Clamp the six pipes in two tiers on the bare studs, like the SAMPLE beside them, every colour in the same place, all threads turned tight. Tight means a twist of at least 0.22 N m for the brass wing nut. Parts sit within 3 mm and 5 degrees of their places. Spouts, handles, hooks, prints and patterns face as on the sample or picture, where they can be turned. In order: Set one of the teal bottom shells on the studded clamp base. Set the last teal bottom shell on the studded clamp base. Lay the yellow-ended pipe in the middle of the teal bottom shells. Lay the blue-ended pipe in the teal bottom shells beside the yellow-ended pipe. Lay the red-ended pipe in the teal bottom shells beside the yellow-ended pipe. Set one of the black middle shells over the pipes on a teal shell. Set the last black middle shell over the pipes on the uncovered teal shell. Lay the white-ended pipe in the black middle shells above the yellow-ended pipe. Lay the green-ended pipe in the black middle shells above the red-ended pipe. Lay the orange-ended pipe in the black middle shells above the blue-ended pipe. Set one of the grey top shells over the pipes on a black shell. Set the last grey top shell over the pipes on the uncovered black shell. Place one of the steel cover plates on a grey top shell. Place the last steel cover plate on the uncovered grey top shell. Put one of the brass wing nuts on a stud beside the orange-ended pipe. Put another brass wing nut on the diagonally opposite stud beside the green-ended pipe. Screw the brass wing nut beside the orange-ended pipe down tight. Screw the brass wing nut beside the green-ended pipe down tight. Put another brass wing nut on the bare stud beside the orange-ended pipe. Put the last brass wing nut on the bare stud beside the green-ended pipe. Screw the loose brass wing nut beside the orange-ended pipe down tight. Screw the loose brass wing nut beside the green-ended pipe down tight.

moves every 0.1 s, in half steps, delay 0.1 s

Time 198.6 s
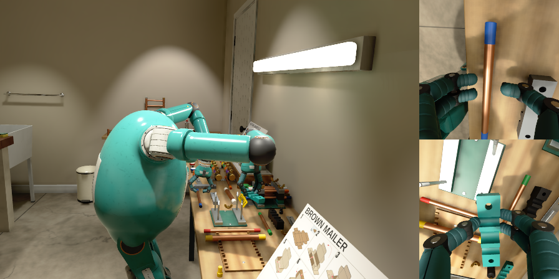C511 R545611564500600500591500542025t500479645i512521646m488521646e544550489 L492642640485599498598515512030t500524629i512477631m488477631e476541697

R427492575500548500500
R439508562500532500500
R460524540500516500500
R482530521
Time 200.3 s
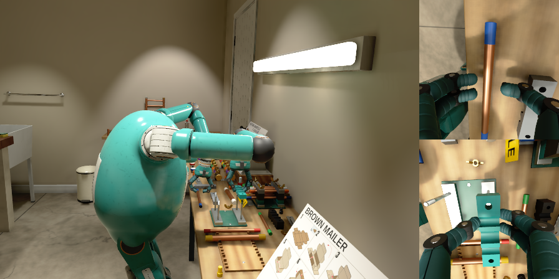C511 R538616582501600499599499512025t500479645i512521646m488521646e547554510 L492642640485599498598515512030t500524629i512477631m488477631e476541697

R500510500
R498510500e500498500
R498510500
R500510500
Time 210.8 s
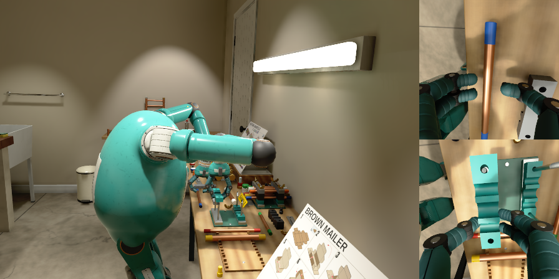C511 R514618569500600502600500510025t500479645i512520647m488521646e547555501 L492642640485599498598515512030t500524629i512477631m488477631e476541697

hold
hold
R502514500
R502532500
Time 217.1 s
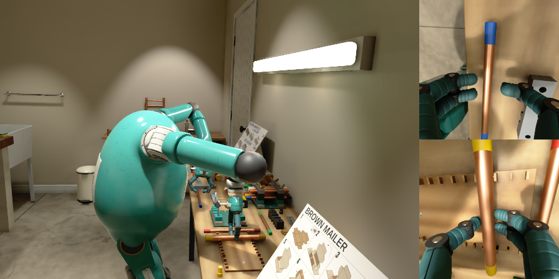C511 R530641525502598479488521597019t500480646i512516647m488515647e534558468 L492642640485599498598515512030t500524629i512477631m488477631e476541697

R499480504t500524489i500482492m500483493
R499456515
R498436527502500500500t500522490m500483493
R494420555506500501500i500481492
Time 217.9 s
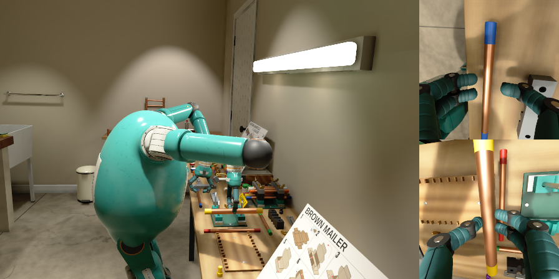C511 R529621539502599485488515598015t500483645i512515646m488515646e540549478 L492642640485599498598515512030t500524629i512477631m488477631e476541697

R487454612515500503500
R491490601513500501500
R494528586508500500500
R493568559
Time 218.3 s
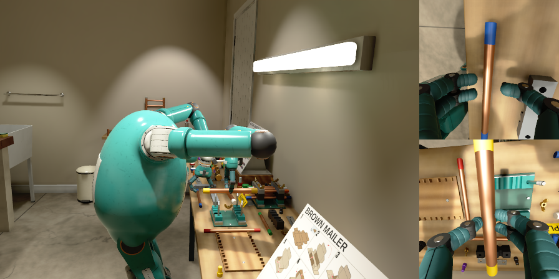C511 R526610566500600497489503599015t500483645i512515646m488515646e546547497 L492642640485599498598515512030t500524629i512477631m488477631e476541696

R496590536
R500580516502500500500
R499556506e499528504
R500528500
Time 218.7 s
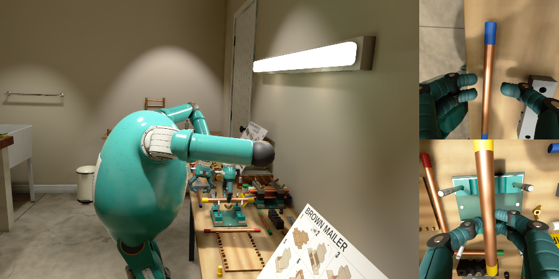C511 R525624575500600499489501599015t500483645i512515646m488515646e547558506 L492642640485599498598515512030t500524629i512477631m488477631e476541697

R500508498
hold
hold
R500510500502500500500t500520491i500482493 L499512469502500500500t500497500i500504500m500504500
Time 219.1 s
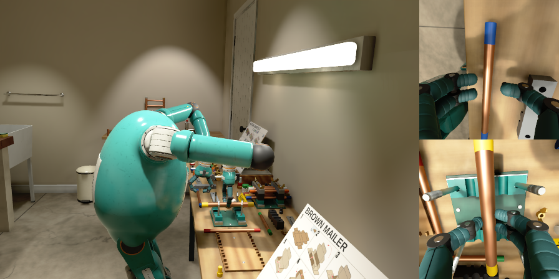C511 R525630576500600499489501599015t500483645i512515646m488515646e547560506 L492642640485599498598515512030t500524629i512477631m488477631e476541697

R500522498t500518492i500484494m500485494 L497524443t500496500i500505500m500505500
R501528498t500517493i500485494m500486494 L497524453i500505500m500505500
R501524498t500516493 L497516480t500497500i500505500m500505500
R500518500500502500500t500515494i500486495m500487495 L497510495t500497500i500505500m500505500
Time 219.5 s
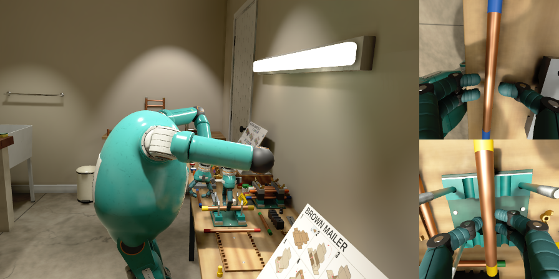C511 R526634575500600500489500599015t500483645i512515646m488515646e547562506 L492646632485599499598515512022t500520629i512481631m488481631e484546692

R498512500m500488495 L498504499i500505500m500505500
R500506500i500487495 Lt500497500i500505500m500505500
R500504500t500514494 Lt500496500i500505500m500505500
Lt500496500i500505500m500505500
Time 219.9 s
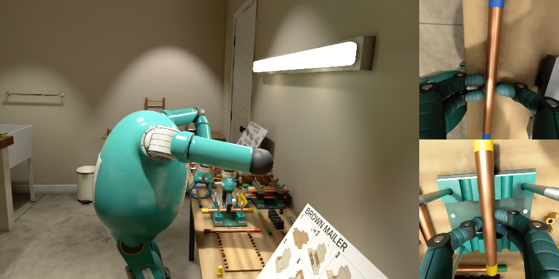C511 R525637575500600500489500599015t500483645i512515647m488515646e546564506 L492647631485599499598515512013t500517630i512487631m488487631e484547692

Lt500496500i500505500m500505500
Lt500499499i500501499m500502499
L500500500500502500500t500496497i500504497m500504497
Lt500492494i500506495m500506495
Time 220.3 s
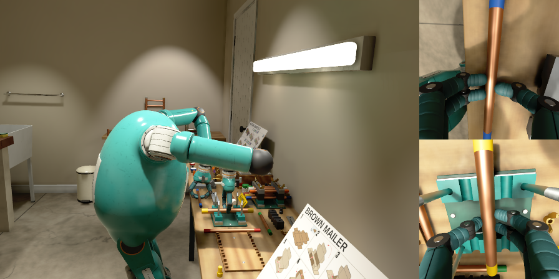C511 R525637575500600500489500599016t500483645i512515646m488515646e546564506 L492646631485599499598515512010t500516630i512489632m488489632e484547692

Lm500506496
Rt500511496i500491497m500492497 Lt500491495i500507497m500507497
Rt500504499i500497499m500497499 L500500500
R500500500t500499500i500501500m500501500
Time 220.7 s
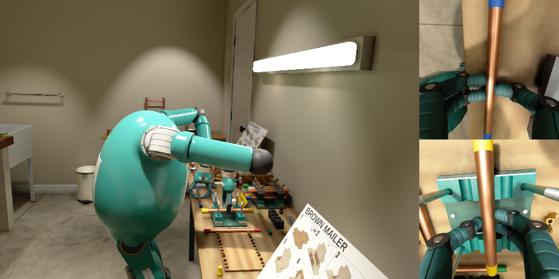C511 R525637575500600500489500599016t500482645i512515646m488515646e546564506 L492647631485599499598515511009t500515629i512490630m488490630e484547692

Rt500498500i500502500m500502500 L502492501i500508496m500508496
Rt500497500i500503500m500503500 L504480501
R500498500t500496500i500504500m500504500 L507456494e499464496
R500496500m500503500 L510436483502508500500
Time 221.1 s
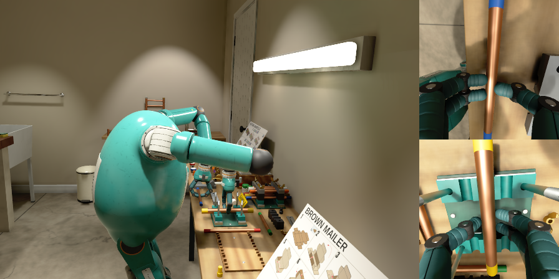C511 R525637575500600500489500599021t500480645i512518647m488518646e546564506 L492643631485599499598515511008t500515630i512490631m488490631e484545692

R502480500t500499500i500503500m500503500 L525420457506528499500
R501464498i500502500 L537416430508550500500
R504442489t500499500 L544430418513564501500
R507430476t500499500i500501500 L548448415513570503500e584464386
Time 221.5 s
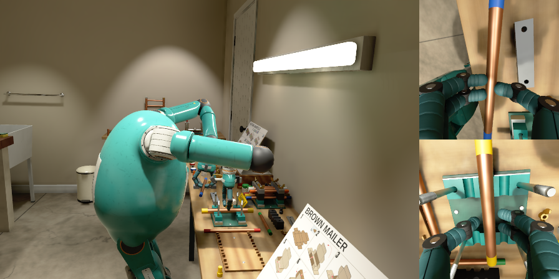C511 R526631575500600500490500599027t500478646i512521647m488521646e547562505 L498626621487599507598514485008t500515630i512490631m488490631e491535684

R515426449500500502500 L546458417514570507500e573472382
R522430421 L544466418514568509500e559484383
R528438401 L544470418515568513500e549492384
R532448394 L544472418516570515500e538498384
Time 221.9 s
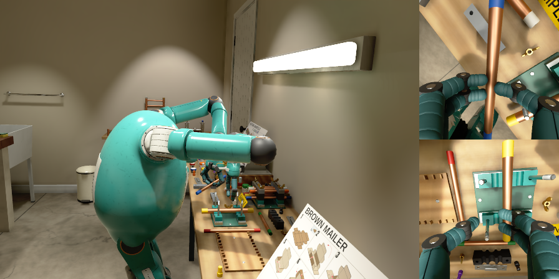C511 R529615562500600501490499599028t500477646i512522647m488521646e545551493 L508618603490596525576524440008t500515630i512490631m488490631e508529658

R531460390 L548478415515568519500e530506382
R533462389500502500500 L551484410515566521500
R533464387 L552502406515562521500
R532466385 L550526406515554519500
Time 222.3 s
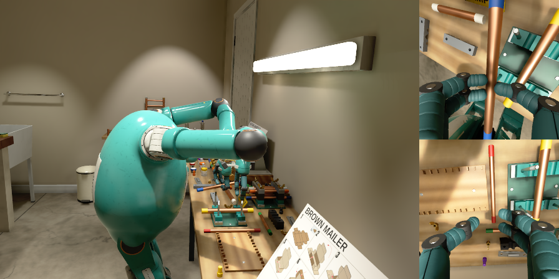C511 R537606538500600501490499600028t500477646i512522647m488521646e533541467 L519613584492591541534541415008t500515630i512490631m488490631e514530631

R532470385 L542558426510534514500
R533476387500502500500 L528580452503516505500
R532492400 L515574478500506500500
R526510418 L507554494
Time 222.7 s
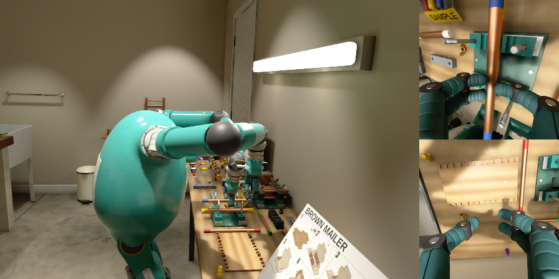C511 R543600513500600501491499600028t500477646i512522647m488521646e513534448 L526626570494587549510549413008t500515630i512490631m488490631e515543609

R516526445498500500500 L504530499
R508532473
R504522491
L500500502
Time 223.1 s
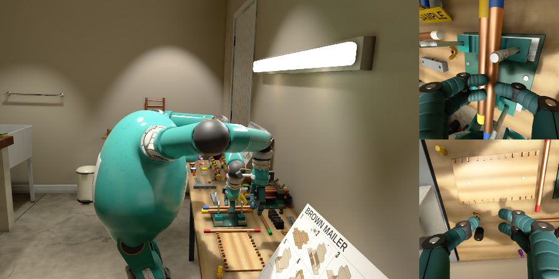C511 R546605503500600500491500600028t500477646i512522647m488521646e504533443 L527632569495587548510549413008t500515630i512490631m488490631e514548606

hold
hold
Ri500501500m500501500
Rt500493502i500508502m500508502
Rt500479505i500524504m500525505
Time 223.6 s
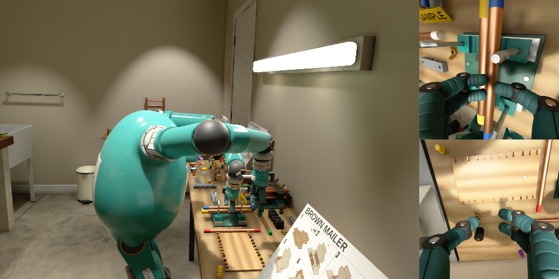C511 R547605502500600500491500600029t500476646i512522647m488522646e505533443 L527632570495587548511548413008t500515630i512490631m488490631e515548607

Rt500459503i500536503m500539503
Rt500458499i500544498m500540499
Rt500468495m500529496
Ri500519496m500518496
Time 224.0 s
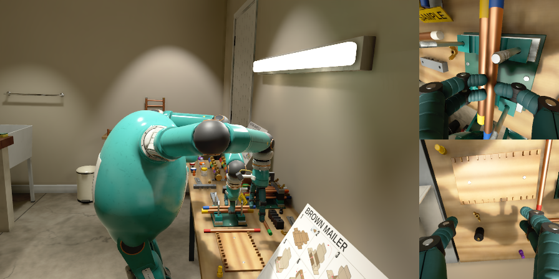C511 R547605502500600500491500600109t500436649i512562650m488561650e505533443 L527632570495587548511548413008t500515630i512490631m488490631e515548607

Rt500493498
Rt500497499
hold
Rt500503500i500497500m500497500
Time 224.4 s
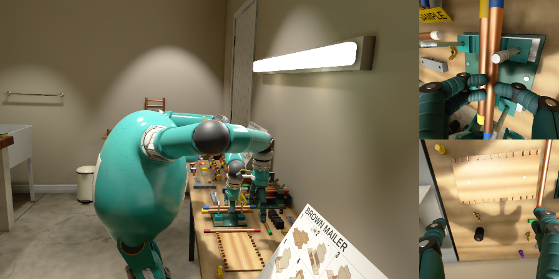C511 R547605503500600500491500600126t500425646i512574647m488573647e505533443 L527632570495587548511548413008t500515630i512490631m488490631e515548607

R500502500t500511500i500488500m500489500 L500510500500502500500
Rt500512500m500489500 L498520500498502500500
R500502500t500510499i500490499m500490499 L498524500
Rt500507499i500491499m500490499 L500522500
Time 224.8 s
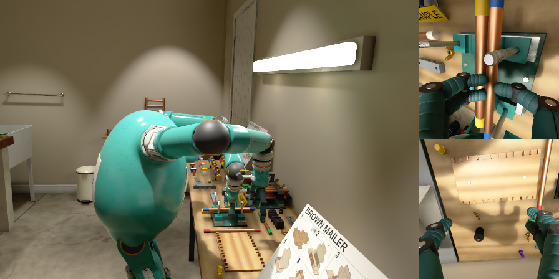C511 R547606503500600500491500600110t500436646i512563647m488563647e505533443 L527635570495588548510548413008t500515630i512490631m488490631e515549607

Rt500506499i500490499m500490499 L500518500
Rt500506500i500489500m500488500 L500514500
Rt500506500i500488500m500488499 L500508500
Rt500507500i500487495m500487495 L500504500
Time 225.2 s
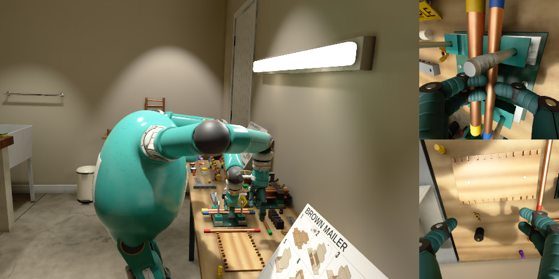C511 R547606503500600500491500600091t500443645i512551647m488551646e505533443 L527638570495588548510548413008t500515630i512490631m488490631e514552606

Rt500508500i500488491m500487490
Rt500509500i500487485m500487485
Rt500509497i500489488m500489489
Rt500509493i500489492m500490493
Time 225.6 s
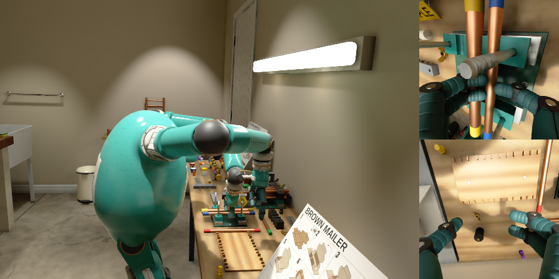C511 R547606503500600500491500600068t500451645i512536638m488535637e505533443 L527639570495588547510548413008t500515630i512490631m488490631e514552606

Rt500509490i500491498m500491498
Rt500512486i500495499m500494499
Rt500511490i500496500
Rt500509494
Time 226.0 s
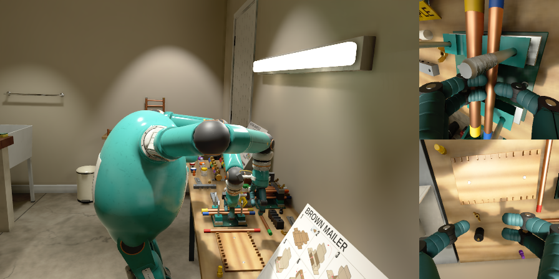C511 R547606503500600500491500600044t500464635i512525631m488524631e505533443 L527639570495588547510548413008t500515630i512490631m488490631e514552606

Rt500506498
Rt500502501
Rt500504500 Lt500492496i500506497m500506497
Lt500497498i500502499m500502499
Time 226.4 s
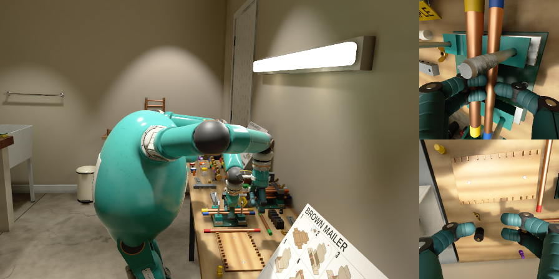C511 R547606503500600500491500600033t500473630i512523631m488524630e505533443 L527639570495588547510548413008t500515630i512490631m488490631e514552606

L500498498t500501500i500499500m500499500
Rt500501500 Lt500502500i500498500m500498500
Lt500504500i500496500m500496500
Lt500505500i500495500m500496500
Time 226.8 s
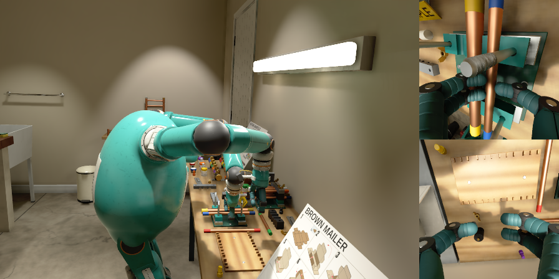C511 R547606503500600500491500600030t500476629i512523631m488524630e505533443 L527638570495588547510548413011t500517630i512489631m488489631e514552606

L500498498t500510500i500488500m500488500
R497490505 L500486492t500515501i500482500m500482500
R491480512 L503470487t500511501i500485500
R480490529 L502456491
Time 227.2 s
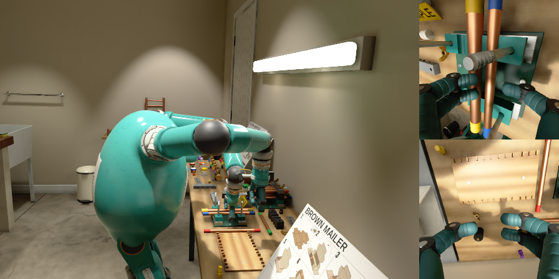C511 R546604503500600500491500600030t500476630i512523631m488524630e505533443 L527636568495588547510548413036t500529630i512475631m488476631e514552605

R466510549e526504512 L502444500
R456534564 L508424515500496498500
R450552576 L515408536497488495500t500500499
R447566578 L527410561493478489500
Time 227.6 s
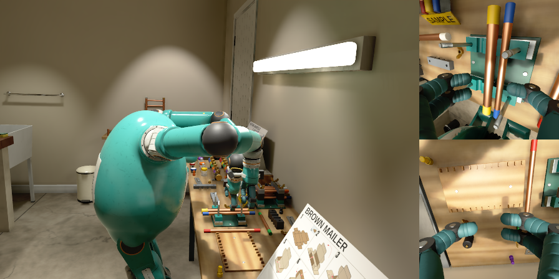C511 R538608515500600500491500600030t500476630i512523631m488524630e510534446 L528622570495588547512547413046t500532631i512469631m488469631e515544608

R449572578500498500500 L537428586492468483500
R451576577 L543456603489460480500
R452580573500500500500 L545478613487454480500
R457580562 L548494616487450480500
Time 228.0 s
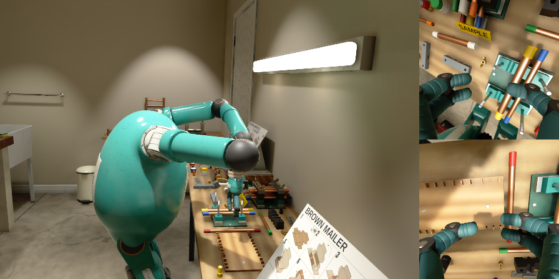C511 R528622530500600500490500600030t500476630i512523631m488524630e526547458 L535609586496592540536539415046t500532630i512469631m488469631e515531629

R466576549500500498500e537568559 L548504616487448480500e474490607
R478562530 L548508614487444480500
R489544515 L546508615485442481500
R495524505 L546510617484442483500
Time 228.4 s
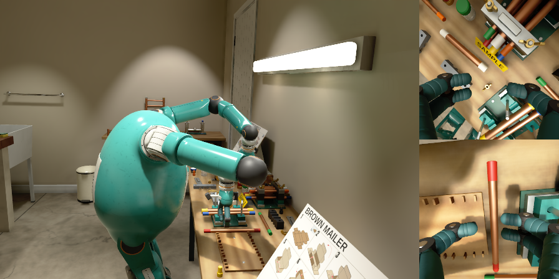C511 R520639541500600500490500600030t500476630i512523631m488524630e535562470 L547609614496596527575520438046t500532630i512469631m488469631e509528653

R500508502 L548508616484442485500
L548508616485442487500
L546510615485444489500
L545514613486448491500
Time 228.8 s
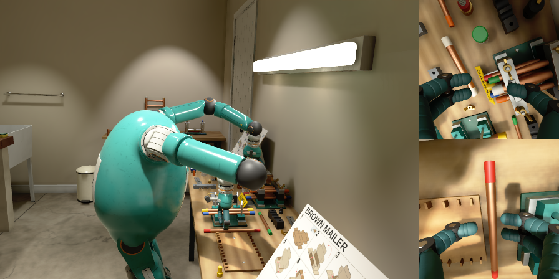C511 R520641541500600500490500600030t500476630i512523631m488524630e535565471 L557611639498599513597505475046t500532630i512469631m488469631e501532671

L547522612488452493500
L544540607488458495500
L540558598489464496500
L530574575493476497500
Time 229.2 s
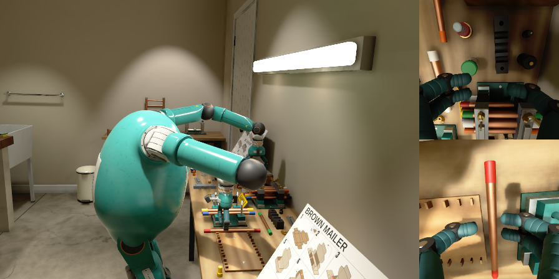C511 R520641541500600500490500600030t500476630i512523631m488524630e535565471 L567618663499600502600500510046t500532630i512469631m488469631e497540678

L522582550498488499500
L512570526
L504550509502498500500
L500526502
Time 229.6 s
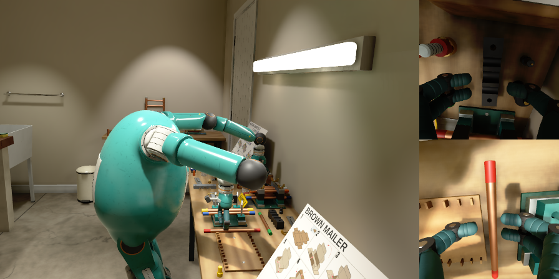C511 R520641541500600500490500600030t500476630i512523631m488524630e535565471 L571632672499600499598501518046t500532630i512469631m488469631e500553676

hold
hold
R527516510485500499500t500503500i500497500m500497500
R550528519473500498500t500505500i500495500m500495500
